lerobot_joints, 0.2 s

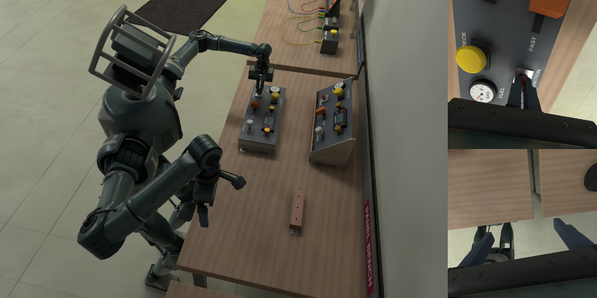R joints 151 70 -114 110 -60 115 -138, 328 -348 324, 1 0 -100, 0 -100 0, 110. L joints 82 80 -81 94 -91 91 -80, 420 477 83, 0 0 -100, -100 8 1, 6. Torso joints 378. Base. Camera 442 -860 1107, -10 67 -73, 99 15 0
{"right_j1.pos": 151.1, "right_j2.pos": 70.2, "right_j3.pos": -114.2, "right_j4.pos": 109.8, "right_j5.pos": -59.5, "right_j6.pos": 114.7, "right_j7.pos": -138.1, "right_grip.pos": 100, "left_j1.pos": 81.8, "left_j2.pos": 79.6, "left_j3.pos": -81.0, "left_j4.pos": 93.9, "left_j5.pos": -91.4, "left_j6.pos": 91.4, "left_j7.pos": -80.5, "left_grip.pos": 5, "t1.pos": 378.4, "forward.pos": 0.0, "left.pos": 0.0, "turn_left.pos": 0.0}

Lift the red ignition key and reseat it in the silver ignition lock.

{"right_j1.pos": 151.2, "right_j2.pos": 70.3, "right_j3.pos": -114.2, "right_j4.pos": 109.8, "right_j5.pos": -59.5, "right_j6.pos": 114.7, "right_j7.pos": -138.1, "right_grip.pos": 100, "left_j1.pos": 82.1, "left_j2.pos": 79.5, "left_j3.pos": -80.7, "left_j4.pos": 93.9, "left_j5.pos": -91.3, "left_j6.pos": 91.9, "left_j7.pos": -80.5, "left_grip.pos": 0, "t1.pos": 378.4, "forward.pos": 0.0, "left.pos": -0.1, "turn_left.pos": 0.0}
